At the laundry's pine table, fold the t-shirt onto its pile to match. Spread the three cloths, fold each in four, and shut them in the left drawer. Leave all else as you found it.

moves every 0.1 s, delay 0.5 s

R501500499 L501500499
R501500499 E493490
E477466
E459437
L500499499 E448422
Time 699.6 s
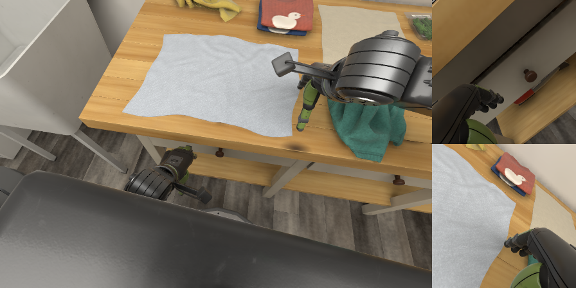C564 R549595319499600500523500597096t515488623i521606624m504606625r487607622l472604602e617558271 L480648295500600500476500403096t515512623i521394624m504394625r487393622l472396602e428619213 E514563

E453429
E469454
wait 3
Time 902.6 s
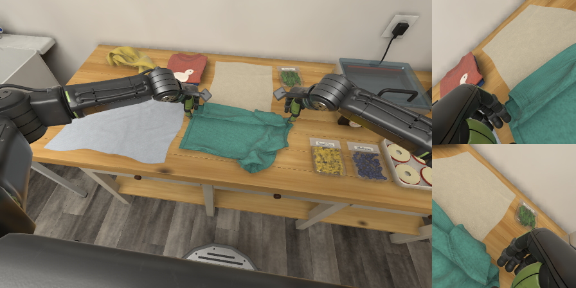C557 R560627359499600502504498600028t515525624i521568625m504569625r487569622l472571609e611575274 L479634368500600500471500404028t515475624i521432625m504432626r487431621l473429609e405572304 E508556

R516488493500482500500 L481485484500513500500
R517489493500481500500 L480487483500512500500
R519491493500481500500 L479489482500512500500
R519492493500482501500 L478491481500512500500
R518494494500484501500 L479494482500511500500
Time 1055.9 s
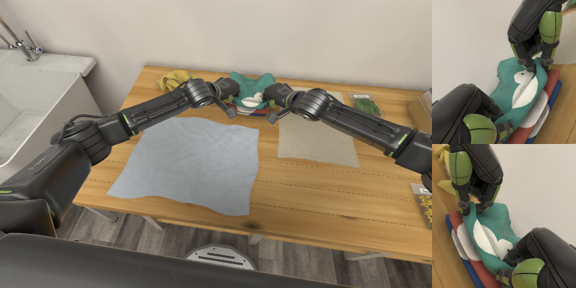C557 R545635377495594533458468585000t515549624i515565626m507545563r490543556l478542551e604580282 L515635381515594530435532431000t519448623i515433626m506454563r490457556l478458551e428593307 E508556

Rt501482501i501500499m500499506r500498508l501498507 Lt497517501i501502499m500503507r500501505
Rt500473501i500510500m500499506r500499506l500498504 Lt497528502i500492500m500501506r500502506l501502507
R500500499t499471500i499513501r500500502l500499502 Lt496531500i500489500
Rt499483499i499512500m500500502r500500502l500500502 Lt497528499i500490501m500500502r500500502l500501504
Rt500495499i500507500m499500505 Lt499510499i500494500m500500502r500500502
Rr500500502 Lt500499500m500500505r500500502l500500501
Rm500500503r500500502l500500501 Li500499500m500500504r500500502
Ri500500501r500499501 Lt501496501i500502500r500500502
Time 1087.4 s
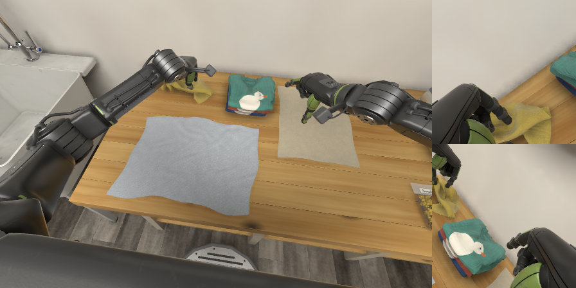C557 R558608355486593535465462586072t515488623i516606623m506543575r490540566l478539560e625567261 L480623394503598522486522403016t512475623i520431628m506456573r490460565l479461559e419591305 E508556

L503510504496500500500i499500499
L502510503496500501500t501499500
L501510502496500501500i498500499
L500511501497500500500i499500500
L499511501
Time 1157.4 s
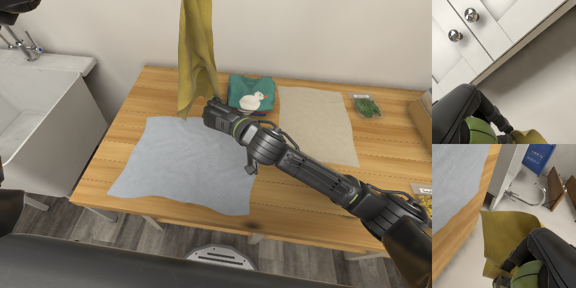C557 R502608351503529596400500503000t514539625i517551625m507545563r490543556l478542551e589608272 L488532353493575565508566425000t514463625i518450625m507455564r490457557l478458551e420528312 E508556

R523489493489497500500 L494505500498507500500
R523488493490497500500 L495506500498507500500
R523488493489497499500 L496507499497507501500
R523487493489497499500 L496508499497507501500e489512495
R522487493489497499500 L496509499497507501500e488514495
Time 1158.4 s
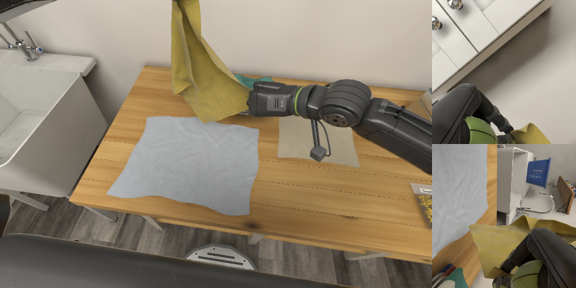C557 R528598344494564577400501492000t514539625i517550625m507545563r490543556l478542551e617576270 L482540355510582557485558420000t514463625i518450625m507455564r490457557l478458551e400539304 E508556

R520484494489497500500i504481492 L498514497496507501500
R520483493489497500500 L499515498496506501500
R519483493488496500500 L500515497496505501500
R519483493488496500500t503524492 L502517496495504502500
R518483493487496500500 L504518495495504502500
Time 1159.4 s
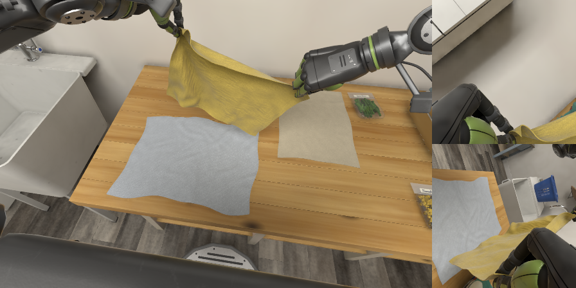C557 R549583337488588545402497480000t514539626i517551625m507545563r490543556l478542551e622563267 L481556353518589541465545418000t514463625i518450625m507455564r490457557l478458551e391547298 E508556

R509488495492498500500 L506514496
R506492497495499500500 L504509497498501501500
R503495498498499499500 L502504497
hold
hold
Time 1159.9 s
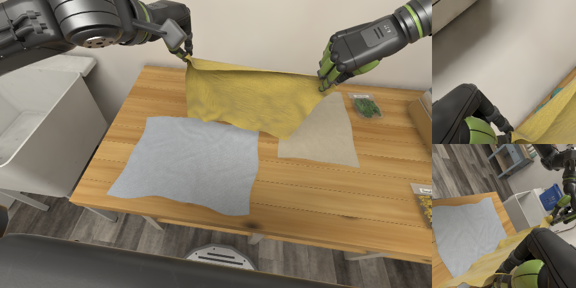C557 R558574333486596525403492475000t514540626i517551625m507545563r490543556l478542551e621558270 L485568350516593533458537417000t514463625i518450625m507455564r490457557l478458551e392550299 E508556

hold
hold
hold
L499499500
hold
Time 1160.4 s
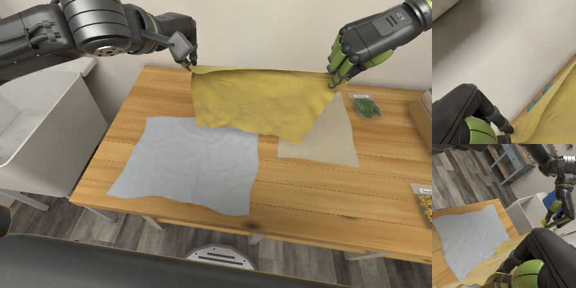C557 R560571332486597518404491474000t514539626i517550625m507545563r490543556l478542551e619556272 L486572348516594530456534417000t514463625i518450625m507455564r490457557l478458551e393551300 E508556

hold
L499499499
hold
hold
hold
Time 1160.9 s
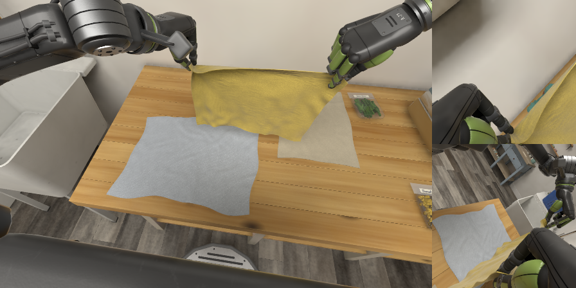C557 R560571332486597518404491474000t514539626i517550625m507545563r490543556l478542551e619556272 L486572349516594530456534417000t514463625i518450625m507455564r490457557l478458551e393551300 E508556

hold
hold
hold
hold
hold
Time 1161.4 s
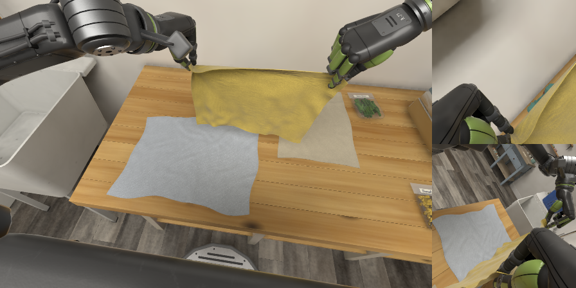C557 R560571332486597518404491474000t514539626i517550625m507545563r490543556l478542551e619556272 L486572349516594530456534417000t514463625i518450625m507455564r490457557l478458551e393552300 E508556

B498497500
B493488500
B487477500
R505499495500500501500 B481467499
B476459499
B472452499
B469447499
B467443499
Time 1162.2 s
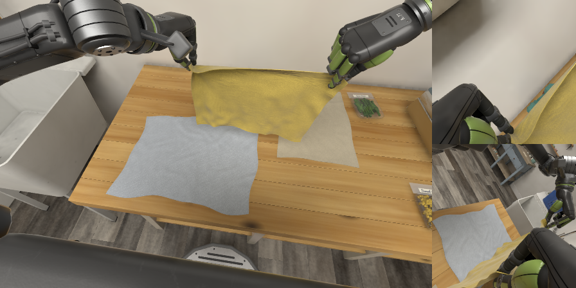C557 R561572332487598518404492474000t514539626i517550625m507545563r490543556l478542551e621556271 L486572348516594530456534417000t514463625i518450625m507455564r490457557l478458551e394551299 E508556

B467444499
B467445499
B469448499
B472454500
B477462499
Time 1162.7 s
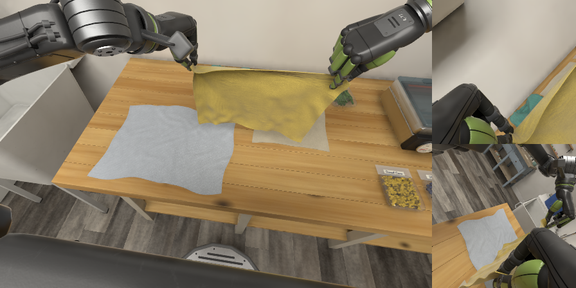C557 R561572331486597518404491474000t514539626i517550625m507545563r490543556l478542551e620556271 L486571348516594530456534417000t514463625i518450625m507455564r490457557l478458551e393551300 E508556

B482471499
B488481500
B495491500
hold
hold
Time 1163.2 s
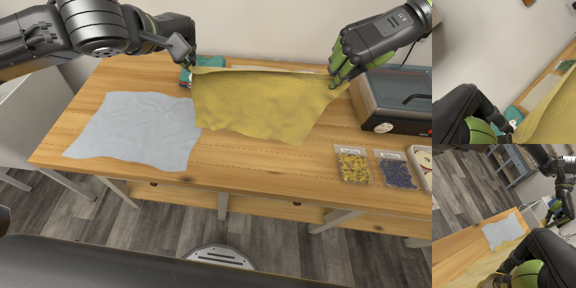C558 R560572329486597517404490474000t514539626i517550625m507545563r490543556l478542551e618556267 L486572346515594529456533416000t514463625i518450625m507455564r490457557l478458551e391551295 E508556

hold
hold
hold
hold
hold
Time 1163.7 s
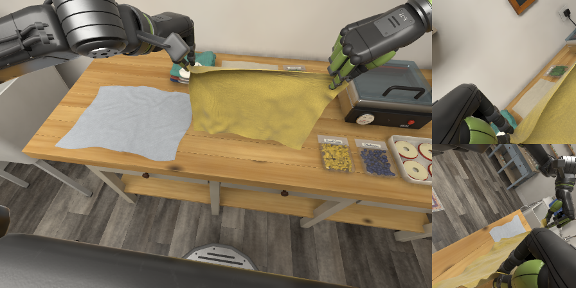C557 R560572330486597518404491474000t514539626i517550625m507545563r490543556l478542551e619556269 L485571347516594530456534417000t513463625i518450625m507455564r490457557l478458551e391551297 E508556

hold
hold
R501500505501500500500 L501500504
R504500514502500500500 L503500512
R506501525503501501500 L506501523500499500500
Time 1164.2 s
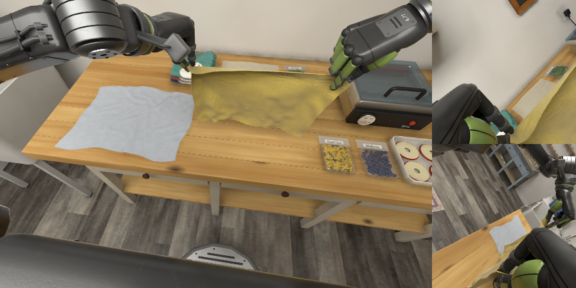C557 R560571329486597518404491474000t514539626i517550625m507545563r490543556l478542551e620556268 L486571346516594530456534417000t513463625i518450625m507455564r490457557l478458551e392551297 E508556

R508503534505501501500 L508502530
R509505539506501502500 L509504534
R510506539507501502500 L509506534501499500500t502485496i501512495r500500499
R509507535507501501500 L508507531t503484495i502514494m500500499
R508508530507501501500e480496520 L507508527501499500500t503482494i502516493e518503511
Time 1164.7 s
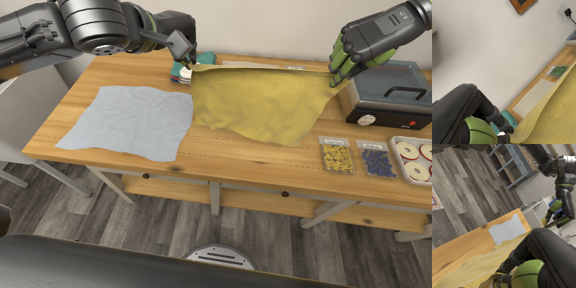C557 R561571332486597519404491474000t514540626i517550625m507545563r490543556l478542551e619556270 L486571349516594530456534417000t513463625i518450625m507455564r490457557l478458551e393551298 E508556

R506510526508502501500 L505510524500498499500t504480493i503517493
R506511522508502501500 L505510520t504478492i503518492
R505513517507501502500 L504513516501499500500t503478492i502519491
R503514514507501502500 L504513513501499500500t503480493i502517492
R502515510507502501500 L503514509t503486496i502512496
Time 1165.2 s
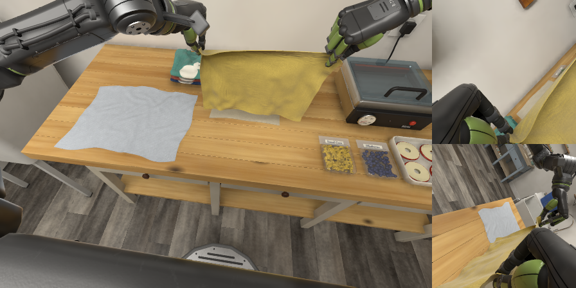C557 R566574353483594528404491475000t514540626i517550625m507545563r490543556l478542551e611556279 L491574366515594530457534416000t513463625i517451625m507455564r490457556l478458551e401554304 E508556

R502515506507502501500 L502514506500499500500t503488496i502510496
R501515502506501502500 L500515502
R500516498505501501500 L500517499500499500500
R498520493501500500500 L499521495500499500500m500500501
R497525488498500500500 L498525489499499501500
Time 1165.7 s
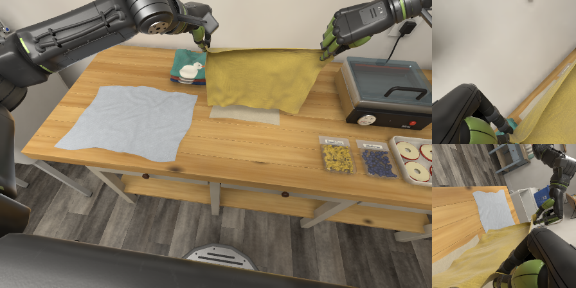C557 R569580366481589541403491476000t514540626i517550625m507545563r490543556l478542551e607558282 L494580377515594530459534415000t513462625i517451625m507455563r490457556l478458551e407556307 E508556

R496526484496500499500 L496526485498500501500
R495525481495500499500 L496525483497500501500e499509498
R495522479494499499500 L495523482497499502500
R495520478494499499500e500504499 L496521480496499502500
R495518477494500498500e501504498 L496520478496499502500
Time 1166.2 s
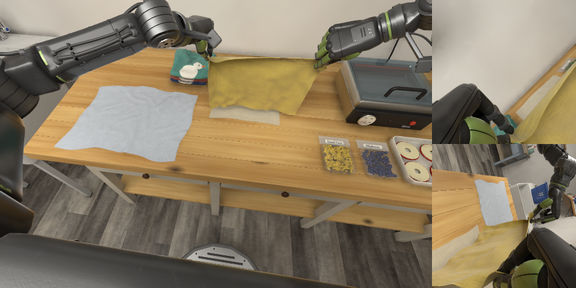C557 R569589368481586548403492477000t514540626i517551625m507545563r490543556l478542551e609564279 L494589379514594530461534414000t513462625i518450625m507455563r490457556l478458551e408561307 E508556

R495517476494500498500e500506498 L495518477496499502500
R494517475494499499500 L494516477496499502500
R493517475494499499500 L494517476496499502500
R494517475494499499500 L494518476496499502500
R494517475494499498500 L495518476496499502500
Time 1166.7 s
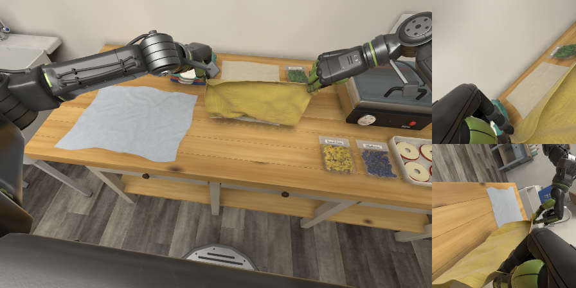C557 R567603358482590540403491477000t514540626i517550625m507545563r490543556l478542551e613570274 L493602371511596526461528412000t513462625i518450625m507455564r490457556l478458551e405565305 E508556

R494518476494500498500 L495518477496499501500
R494518477495500499500 L495519477496499501500
R494519477495500499500 L495520478497499501500
R495519477495500498500 L495520478498499501500e499507497
R494519477495499498500 L495520478498499501500
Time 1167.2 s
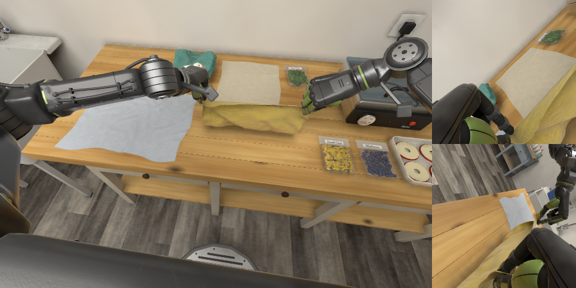C557 R564613344485595528403491477000t514540626i517550625m507545563r490543556l478542551e617574267 L489613357507598518462520410000t513462625i518450625m507455564r490457556l478458551e401570301 E508556

R495519478495499499500e498505501 L495519479498499501500
R495520478495500499500 L495520478497499501500
R495520478495500498500 L495520478497499501500
R494520478496499498500 L495521479498499502500
R495520478496499498500 L495521479498499502500
